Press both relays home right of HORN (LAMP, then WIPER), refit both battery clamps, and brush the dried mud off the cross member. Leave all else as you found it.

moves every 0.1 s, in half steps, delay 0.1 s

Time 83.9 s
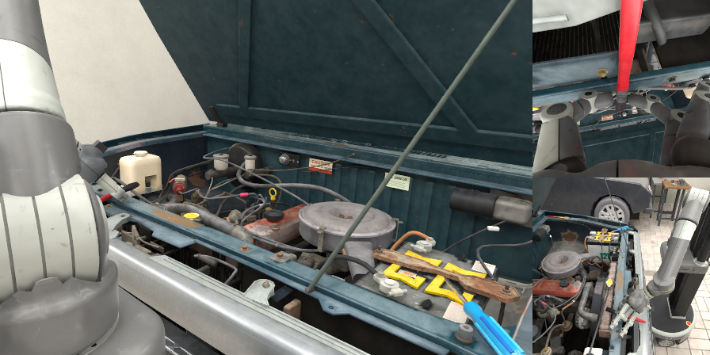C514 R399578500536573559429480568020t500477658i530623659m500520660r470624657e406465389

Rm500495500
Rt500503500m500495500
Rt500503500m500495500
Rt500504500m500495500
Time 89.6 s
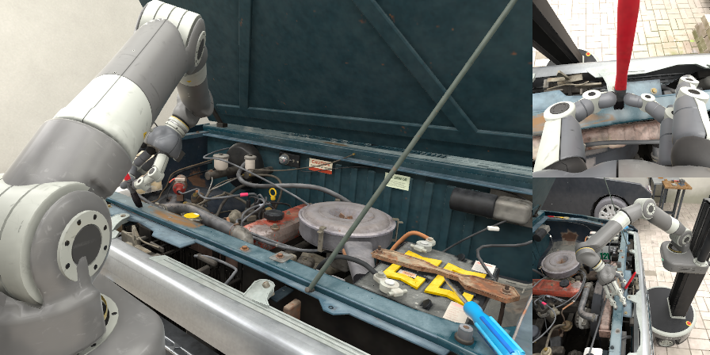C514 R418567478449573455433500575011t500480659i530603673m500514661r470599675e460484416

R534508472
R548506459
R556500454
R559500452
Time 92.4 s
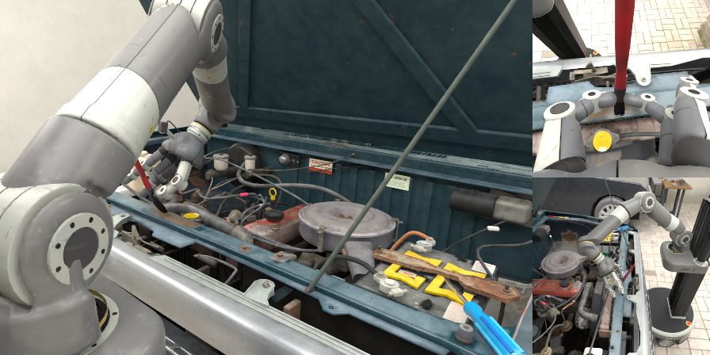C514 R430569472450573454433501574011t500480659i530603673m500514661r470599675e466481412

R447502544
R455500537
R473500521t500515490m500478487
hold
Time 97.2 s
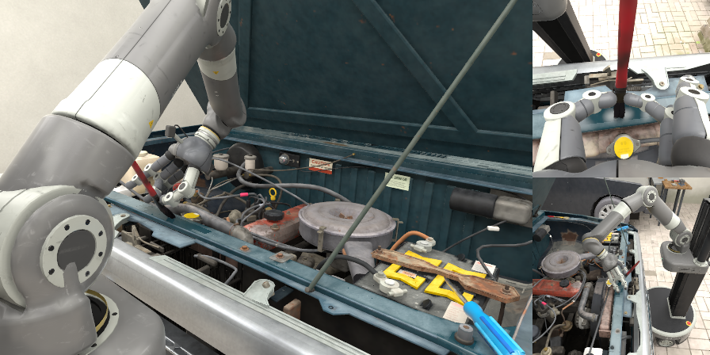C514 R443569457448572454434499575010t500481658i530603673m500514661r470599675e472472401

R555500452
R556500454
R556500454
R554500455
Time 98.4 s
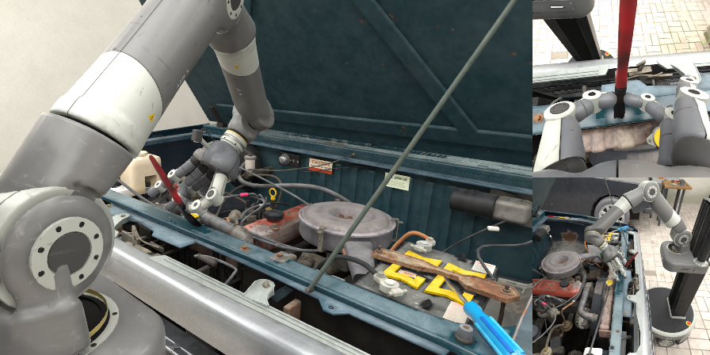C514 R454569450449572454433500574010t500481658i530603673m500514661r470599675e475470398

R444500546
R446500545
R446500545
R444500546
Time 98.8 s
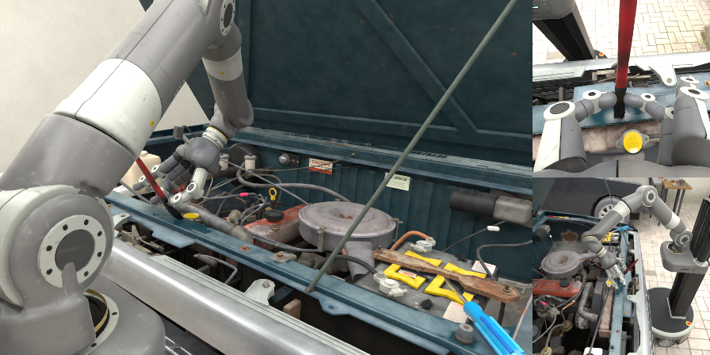C514 R442570460449572453433500574010t500481658i530603673m500514661r470599675e471475405

R444500546
R446500545
R446500545
R446500545
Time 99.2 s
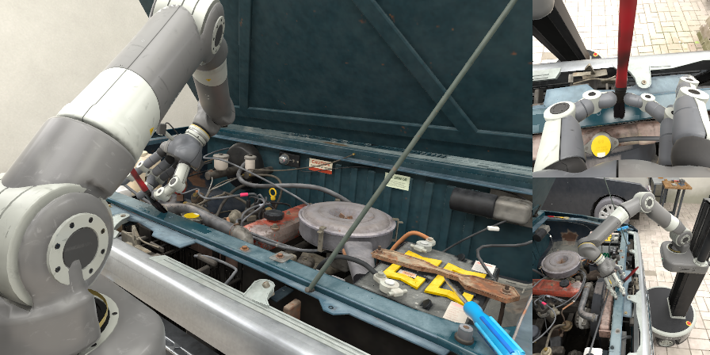C514 R429569471449572453433501574010t500481658i530603673m500514661r470599675e466481412

R449500543
R457500536e474526526
R473500521e481514514
hold
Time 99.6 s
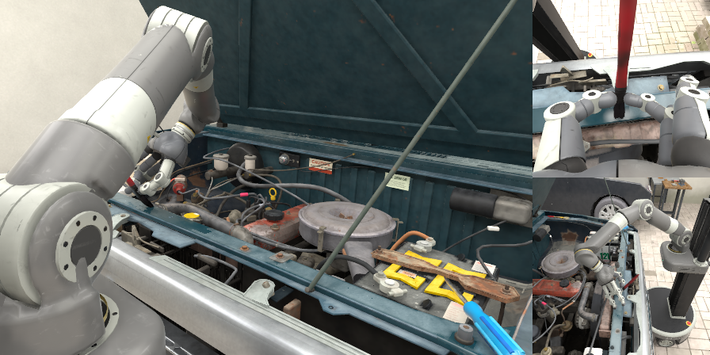C514 R420569479449572453433501574010t500481658i530603673m500514661r470599675e461487418

hold
hold
R491478505505502497500
R486458511512502493500
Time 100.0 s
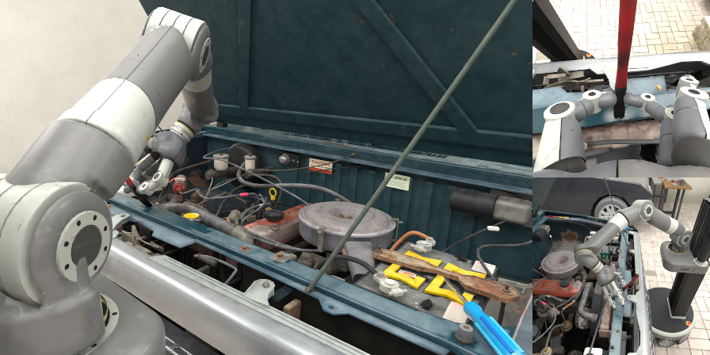C514 R419568479449573455434500575010t500481658i530603673m500514661r470599675e460485417

R480460513520502487500
R479476515524502483500
R482488516525502480500
R483494515527502479500
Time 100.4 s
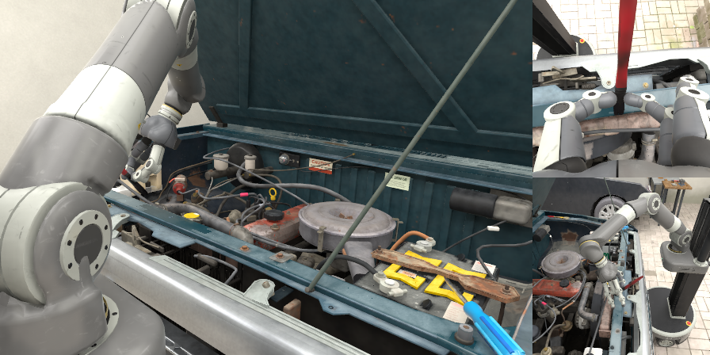C514 R415562483458585469434495575010t500481658i530603673m500514661r470599675e454475410

R485498514529502478500
R484500512530502479500
R482502513530502479500t500513492m500477484
R483502515530502479500
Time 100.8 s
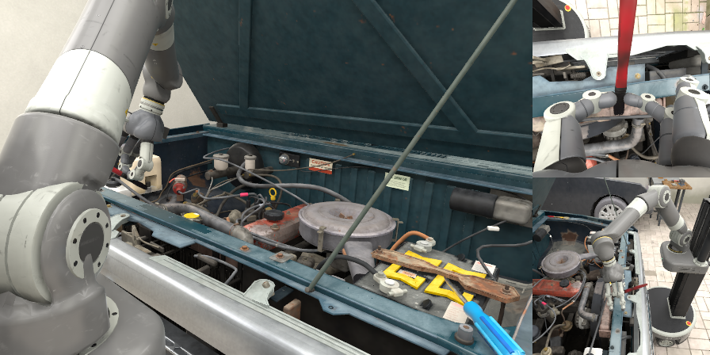C514 R411563487474596492434489575010t500481658i530603673m500514661r470599675e448466401

R482502513529502478500
R482502513529504478500
R482502513530504479500
R484502512531502478500
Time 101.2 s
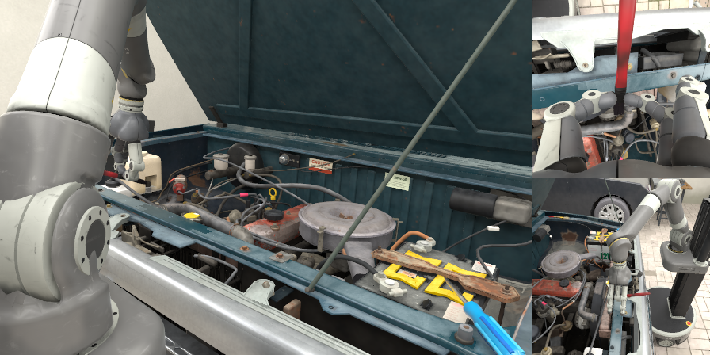C514 R408564490488599511434484574011t500481658i530603673m500514661r470599675e440460394

R482504513529502478500
R482504513529502478500
R482508513529502478500
R482510513529502478500
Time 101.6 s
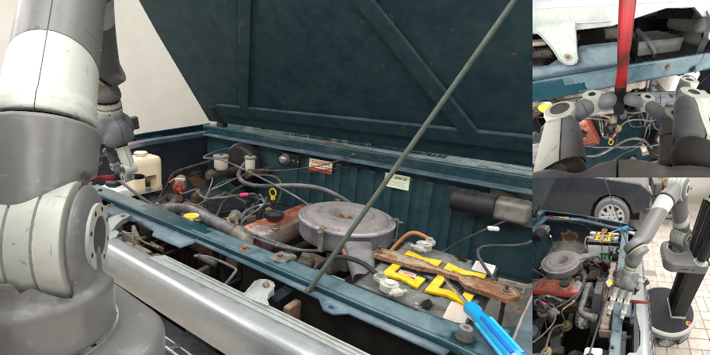C514 R405565494505595532433479571011t500480658i530603673m500514661r470599675e432457388

R482516516529502478500
R478522518529502478500
R480524517529502478500
R483522515526502481500
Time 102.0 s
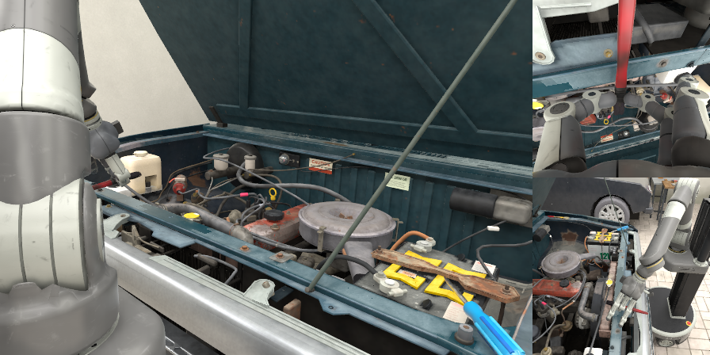C514 R401569498520584550430476567011t500480658i530603673m500514661r470599675e420458386

R489512509516500488500
hold
hold
hold
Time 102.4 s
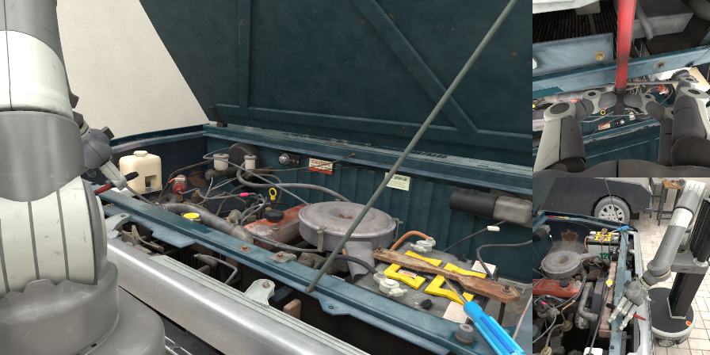C514 R399570499524579556429475566011t500480658i530603673m500514661r470599675e415460385

hold
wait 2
R501512502498500501500
R503524501496500505500
R503526501496500505500
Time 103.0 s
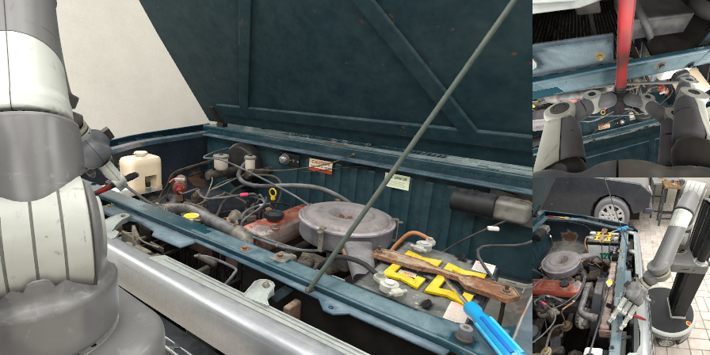C514 R399572500523580555429475566011t500480659i530603673m500514661r470599675e415460387

R503520501497500502500
R500514500
R500512500t500510494i500504498m500482488
Rt500504498i500501499m500493496
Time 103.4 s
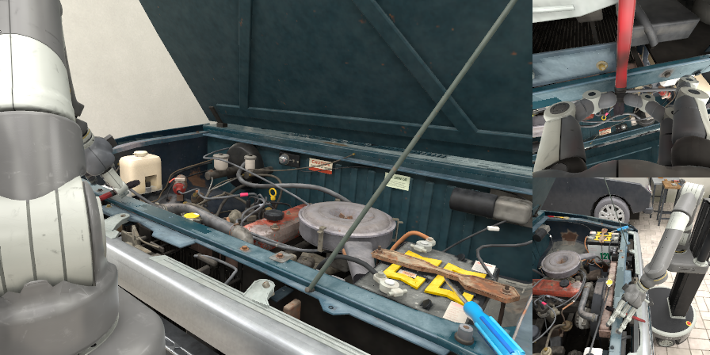C514 R400576500522581554429475566011t500480659i530603673m500514661r470599675e414462389

Rt500499500i500499500m500501500
Rt500498500i500499501m500502500
R500500500t500496500i500496502m500504500
Rt500494500i500501500m500508500r500505497
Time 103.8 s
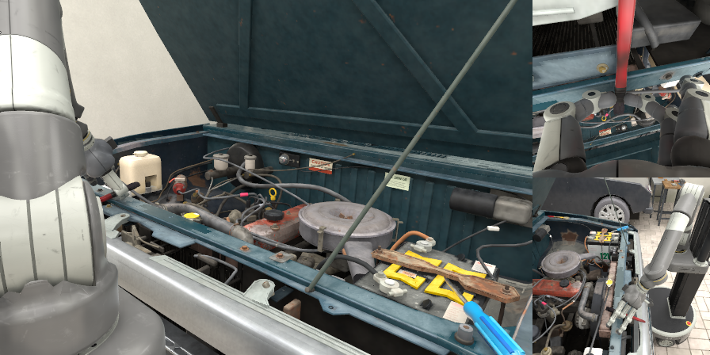C514 R400577500522581554429475566012t500479658i530603673m500515661r470599675e414462389

Rt500491500i500513491m500511499r500514491
Rt500494499r500519487
Ri500517487
Rr500512490
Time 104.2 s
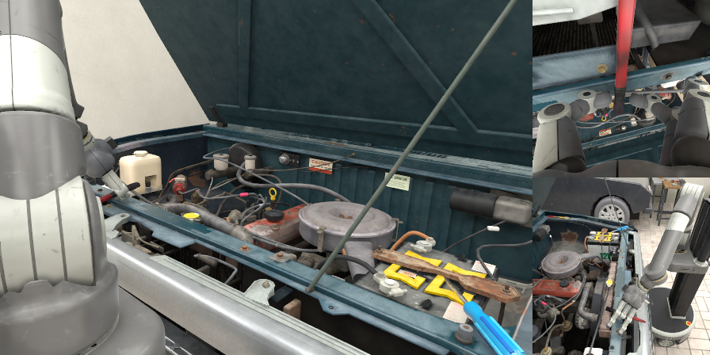C514 R400577500522581554429475566030t500472658i530613666m500525660r470614666e414462389

Ri500508493r500508494
Ri500505496r500506495
hold
hold
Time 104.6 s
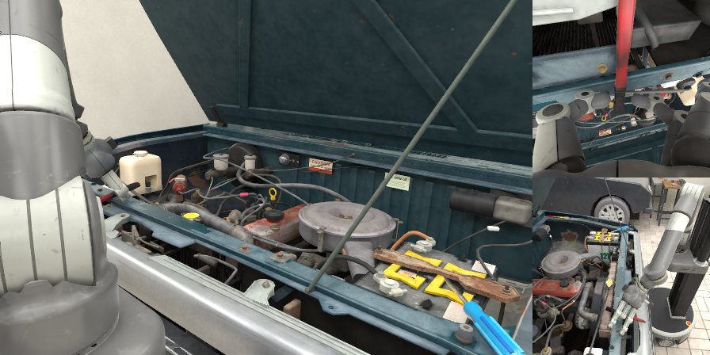C514 R400577500522581554429475566032t500471657i530624657m500526660r470624658e414462389

R499480498t500498500m500503500r500504497
R499458494t500496500m500504500r500505496
R502440480496496498500t500491504m500512507
R510432466490492495500t500495504m500503500r500501499
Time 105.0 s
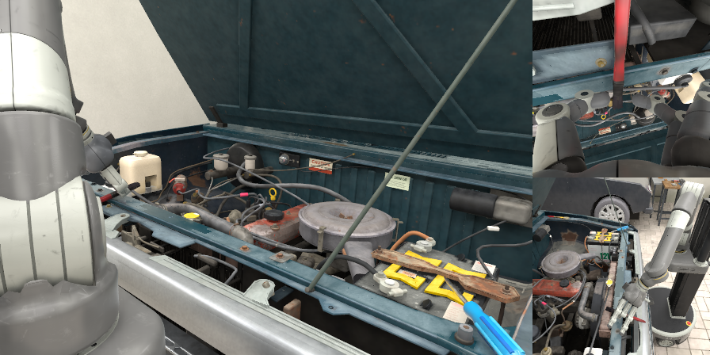C514 R399571499522581554429476566037t500469657i530625657m500529660r470625657e417458385

R516426453486488492500t500493504m500509506
R520428445483486492500t500493506m500506505
R520432445483488492500t500487515m500510513
R516440450483488492500t500491508m500503503
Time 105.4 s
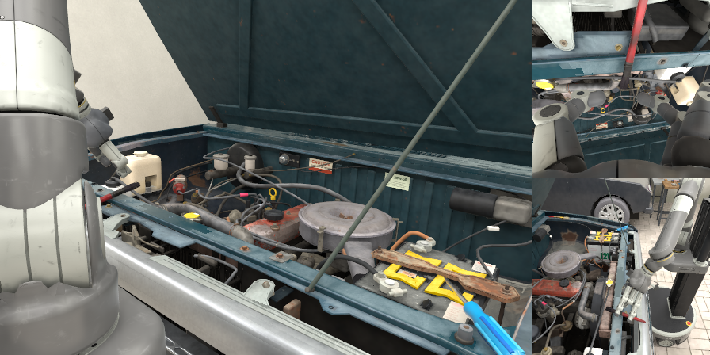C514 R403555488522585547422486561057t500460664i530625657m500540668r470623658e426451374

R514454461486490492500t500490509m500508508
R509468473490494495500t500486504m500515505
R506484487t500480503m500523505
Rt500476500m500525501
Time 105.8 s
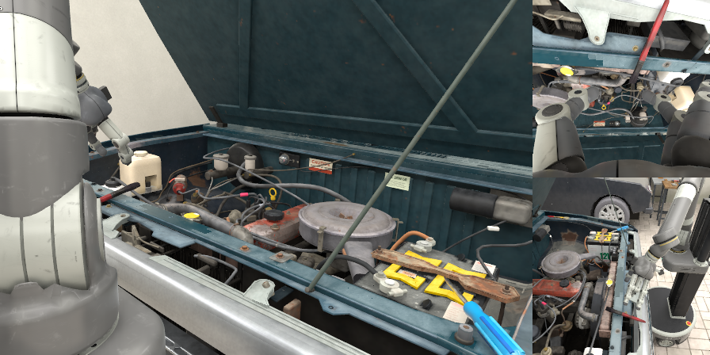C514 R405546480522588542417495556086t500444676i530625657m500553678r470623658e429448368

Rt500478500m500526500
R500502500499500498500t500474500m500521501
Rm500516500
Rt500489499m500509499
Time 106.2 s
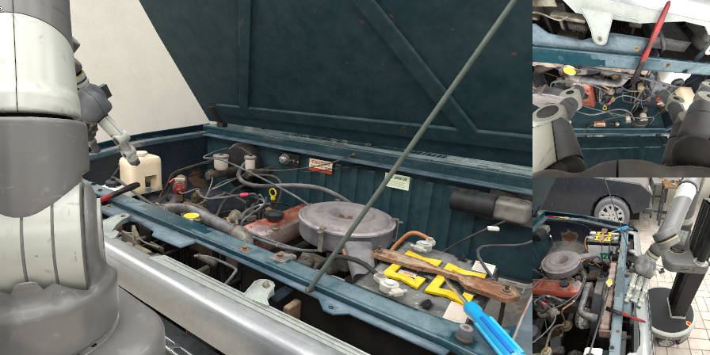C514 R406546480523588541417496556151t500412677i530625657m500586679r470623658e429449368

Rt500495498
Rt500498499
Rm500501500
hold
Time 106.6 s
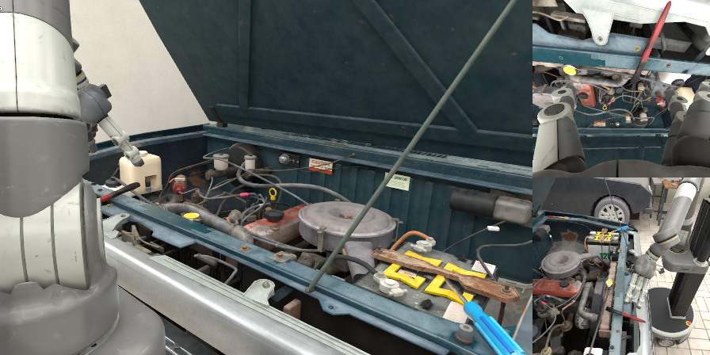C514 R406546480523588541417496556153t500408676i530625657m500590678r470623658e429449369

hold
hold
hold
hold
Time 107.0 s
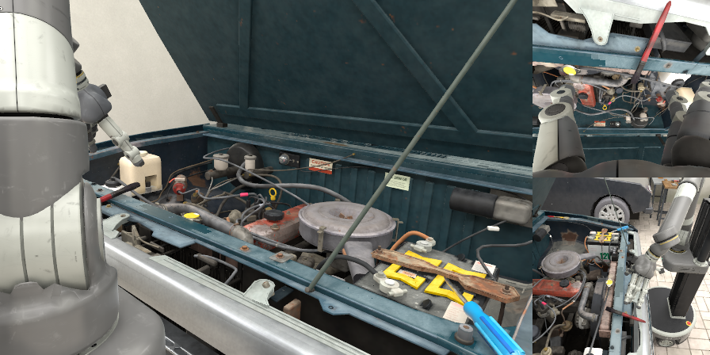C514 R406546480523588541417496556153t500407676i530625657m500591678r470623658e429449369

hold
hold
hold
hold
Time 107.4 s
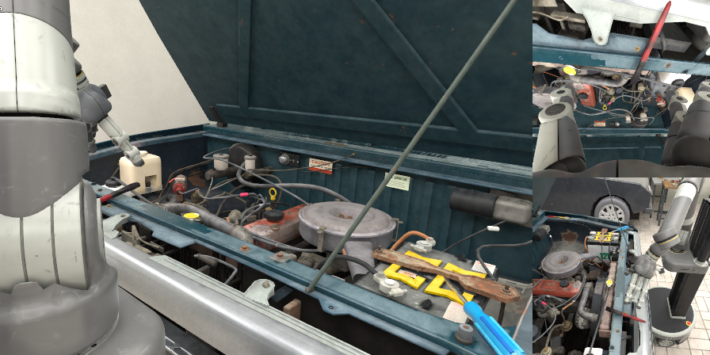C514 R406546480523588541417496556153t500407676i530625657m500591678r470623658e429449369

done
